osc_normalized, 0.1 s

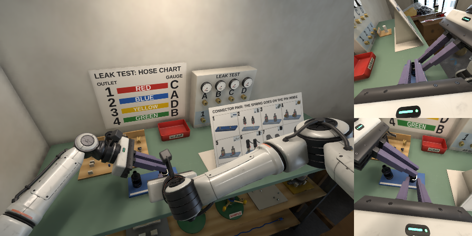R 514 -65 66, 72 3 -69, 4 -100 -1, 24. L 549 -61 83, -6 -85 -52, -100 7 0, 12. Base. Camera 156 -20 557, 80 -19 -56, -23 -97 0

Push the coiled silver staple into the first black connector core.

[0.005, 0.000, 0.002, 0.000, 0.000, 0.000, 0.71, 0.000, 0.000, 0.000, 0.000, 0.000, 0.000, 0.87, 0.000, 0.000, 0.000]
